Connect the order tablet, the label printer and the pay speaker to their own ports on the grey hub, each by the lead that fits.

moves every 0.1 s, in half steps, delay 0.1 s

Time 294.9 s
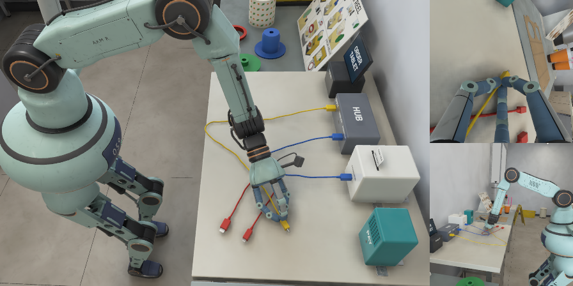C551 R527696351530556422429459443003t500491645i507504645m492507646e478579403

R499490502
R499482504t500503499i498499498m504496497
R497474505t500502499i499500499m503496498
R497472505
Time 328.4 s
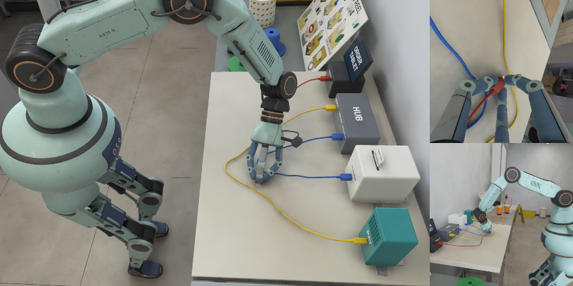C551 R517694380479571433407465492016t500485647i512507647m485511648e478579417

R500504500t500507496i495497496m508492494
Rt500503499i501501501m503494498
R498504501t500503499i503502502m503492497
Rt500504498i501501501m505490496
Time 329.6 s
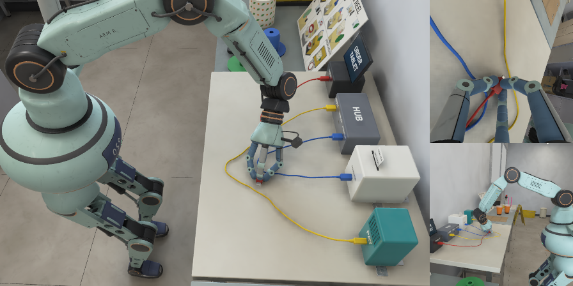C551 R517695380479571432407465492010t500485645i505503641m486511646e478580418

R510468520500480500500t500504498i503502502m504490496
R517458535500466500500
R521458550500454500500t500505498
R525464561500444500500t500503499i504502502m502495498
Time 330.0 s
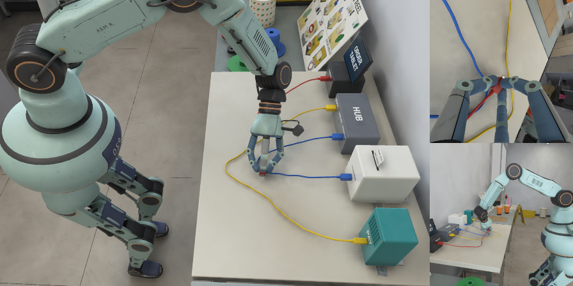C551 R519688384490571430409465478012t500484646i507504642m485509646e475573421

R523472570498438501500
R521482575498438501500
R517488578500440500500
R513494579500444500500t500505498i499500499m504494497
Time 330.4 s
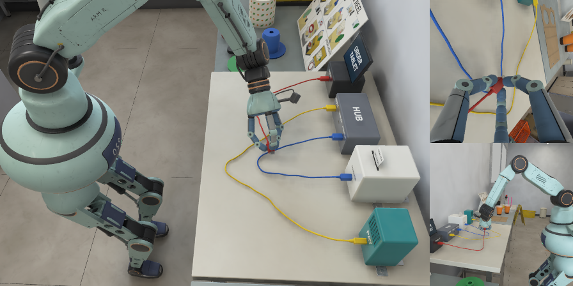C551 R525682399521570432428464440015t500483646i510506644m484509646e468563429

R507502579500450500500i498499499m506493497
R498512578502456499500i499500499m504494497
R491522574502466499500t500504499i501501501m503495499
R483530570500474500500m503496498
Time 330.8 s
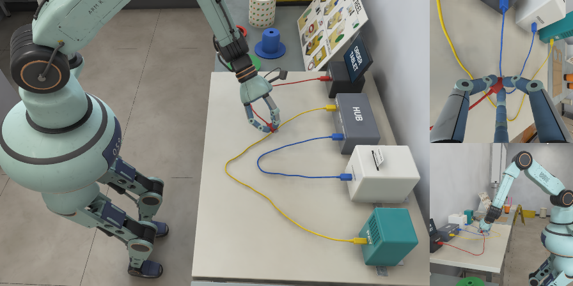C551 R528682417546570445456464417014t500483646i509505643m485509646e464560435

R480534560500482500500
R483534549500490500500
R485534534500494500500
R490528522
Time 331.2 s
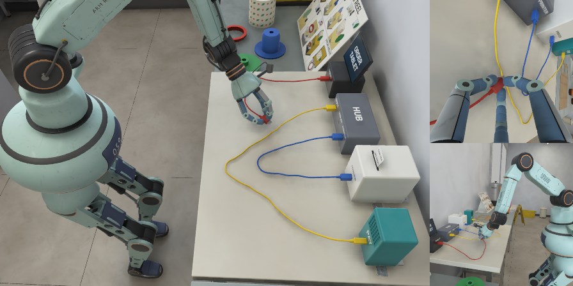C551 R524689431553570452469464412016t500484647i510506644m484509646e464564443

R491522513
R496512507
R497506503
hold
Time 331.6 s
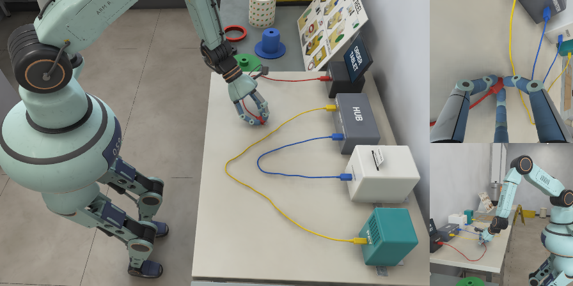C551 R522694435554570453470464412016t500484647i510506644m484509646e465568446

R500500500
hold
Rt500502499m503497499
Rt500501500m501499500
R500498500t500499500i501501500m499500500
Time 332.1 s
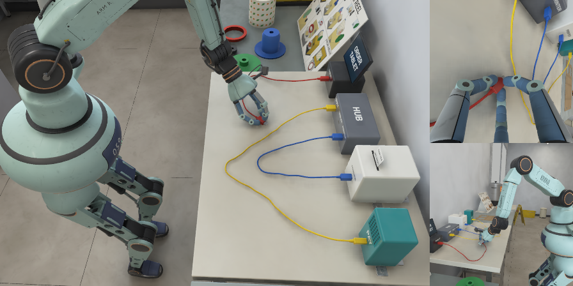C551 R522694435554570453470464412016t500484647i510506644m484509647e465568446

R500496500t500498500i502501500m498501500
R500494500t500498500i502501500
R500490500
R498482501
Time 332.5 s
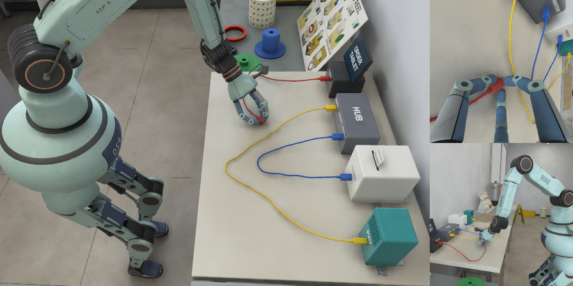C551 R522693435553570453470464412020t500481647i512507644m482511647e465567446

R492464507498500499500
R481448514494500493500
R464448527490500486500t500499500i502501501m501499500
R451458540487500483500i503502502
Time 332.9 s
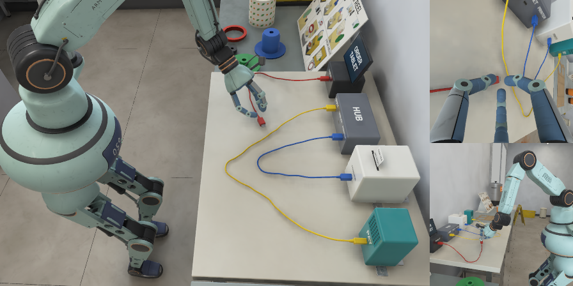C551 R519685437556567451469463413021t500481647i512508644m482511647e461562447

R444486544484500480500i504502502
R447514539482502480500
R461524530485502486500i502501501
R480520518493500492500
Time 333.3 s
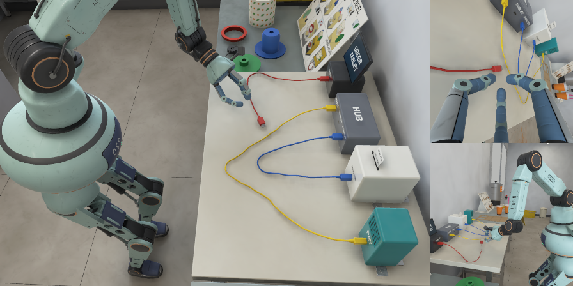C551 R508683446564552444463457417023t500480647i516509646m482510647e455564459

R492512507
R496504501i501500500
hold
hold
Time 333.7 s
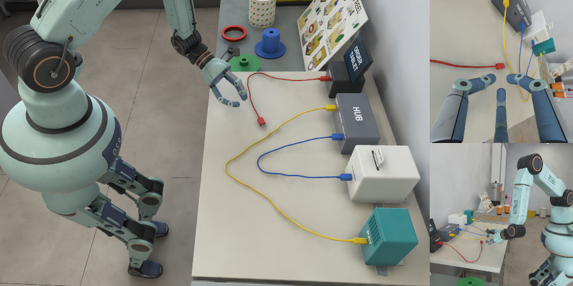C551 R506684447566550443462457418024t500480647i517510647m482510647e455568463

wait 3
R508502498500508500500
R517506493501518502500
R529510487501530502500
R539510484502542501500
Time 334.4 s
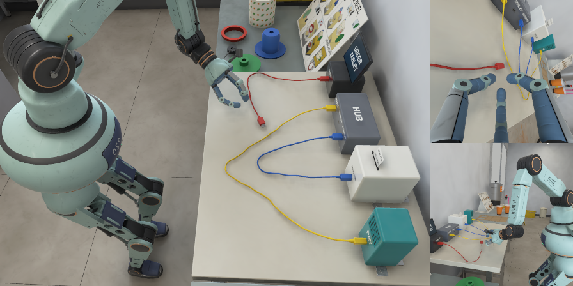C551 R508685446562550439457457421024t500480647i517510647m482510647e456570463

R545512482502548501500
R546514480502546501500
R539518482503540503500
R529522485502532501500
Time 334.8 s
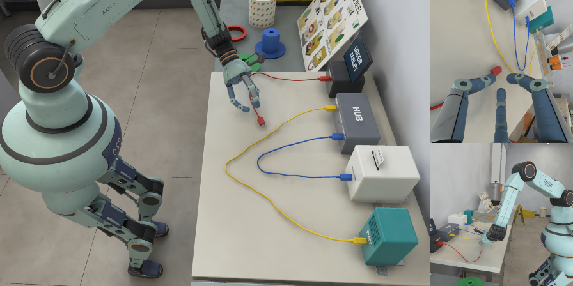C551 R517688442538552423433457439024t500480647i517510647m483510647e462579461

R517526489500516500500
R508528493500504500500
R503524495
R501516496500500500500
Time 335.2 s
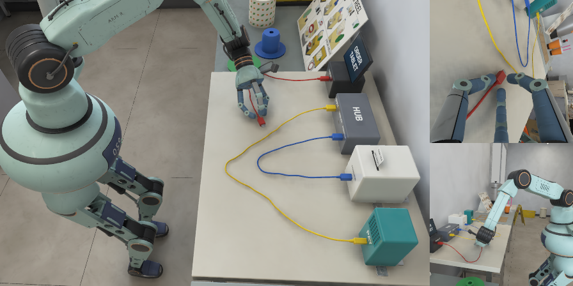C551 R521693439525553419425457449024t500480647i517510647m483510647e467588459

hold
R499508498t500497501
hold
Rt500495502m497499501
hold
Rt500494502m496498501
Rt500501502i496498500m502496501
R499504498t500502501
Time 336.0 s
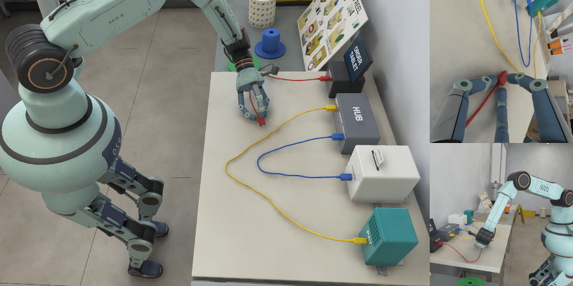C551 R521695439525553419425457450021t500483645i517510647m485511646e467589459

R499502498i496498500m503496500
Rt500504501i495497500m504496500
R499502498m504497500
R499504498t500504501i496498500
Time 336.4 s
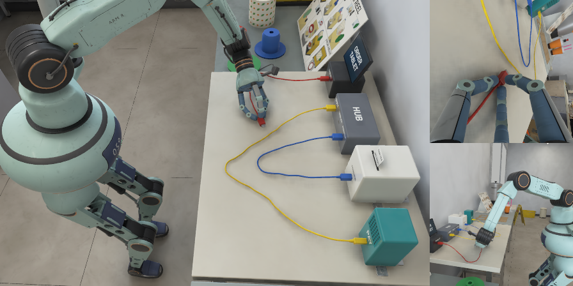C551 R521695439525553419425457449013t500486646i513507647m488507647e467589459

R500504500t500503498i495497497m505497497
R500506500t500503498i495497497m506496497
R500508500i495497498
R500510500t500503499m506495497
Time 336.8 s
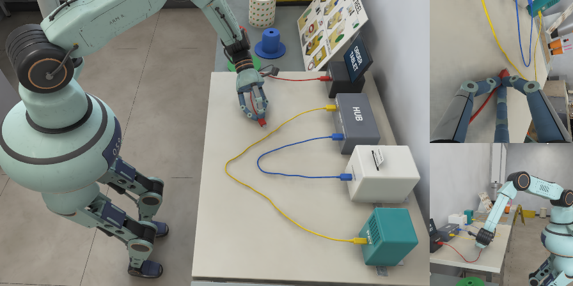C551 R521695438525553419425457449004t500491646i508504645m492507646e467590459

R498512501i496498499m506494497
Rt500503499i495497498
R498510499m506493496
R499506498
R499500498
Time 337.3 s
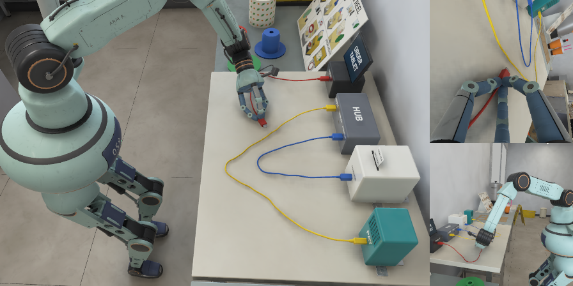C551 R521696439525552418425457450003t500492645i508505646m493508647e467590459

R498498499
R500496500
R499490502i496498498
R499482504t500502499i499499499m504495497
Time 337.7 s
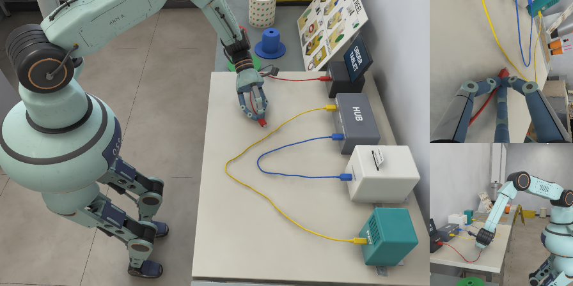C551 R521695438525553419425457449002t500491646i506503645m492507647e467589459

R499474504
R499472504
R499482502
hold
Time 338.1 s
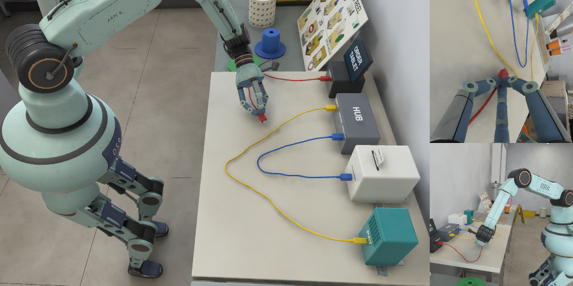C551 R521690439525553419425457449002t500490646i507503645m492506647e466585459

hold
R508492498500492500500
R518480490499480498500
R536468481499464498500
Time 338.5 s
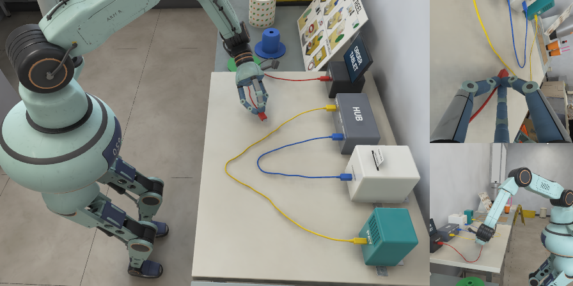C551 R521689439527553419427457448002t500490646i507503645m492506647e466584458

R550460472499450498500
R559460468499440496500
R565468466499434496500
R570482462499430496500
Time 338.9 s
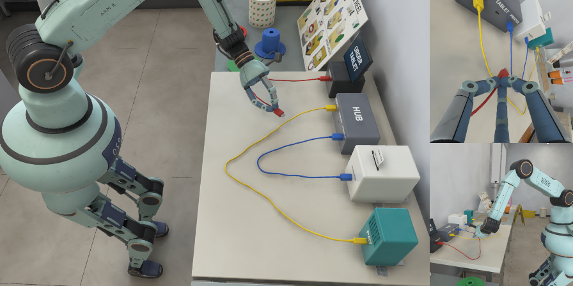C551 R532681434554552433448458426002t500490646i507503645m492506647e465572451

R571496460499430496500
R570512460501436496500t500503499i497499499m505495497
R570524460501442496500t500504499
R562534469501456498500t500505498i496498498m506495496
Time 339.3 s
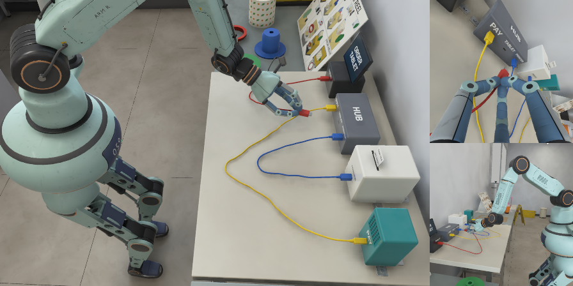C551 R548680427580550467489458410002t500490646i507503645m492506647e469567435

R551534481501474498500m507494496
R534524490501486498500i495498498
R522514496
Ri497499498m506495496
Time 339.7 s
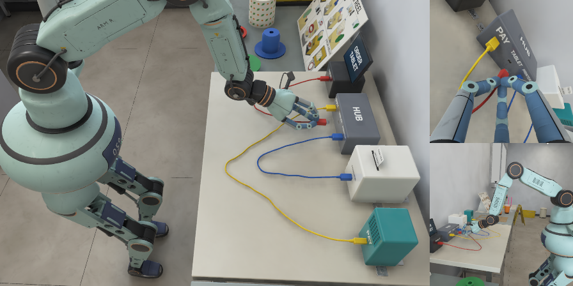C551 R559686423586549487509459410002t500490646i506503645m492506647e475574424

Rt500504498m505495497
hold
Ri498499499
hold
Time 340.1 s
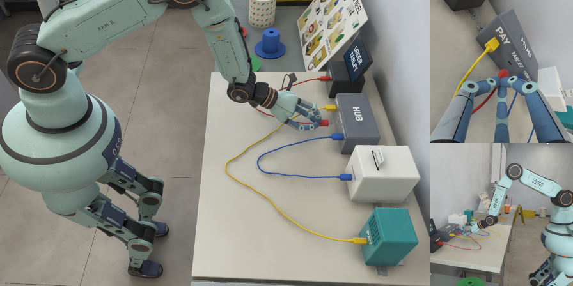C551 R560687422586549487510459409002t500490646i506503645m492506647e475575424

Rm505496497
hold
hold
hold
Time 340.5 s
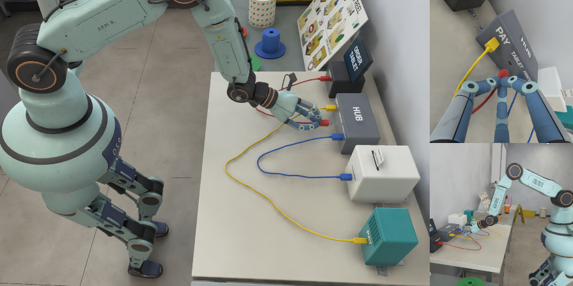C551 R560687422586549487510459409002t500490646i506503645m492506647e475575424

R513494502506500500500
R524488503513498500500
R519490501
R510498499
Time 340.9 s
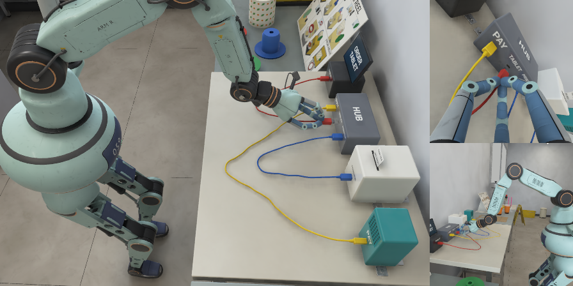C551 R563685423587549490510463408002t500490646i506503645m492506647e475574423

R506502498
R505504496
R505504496
R505504496
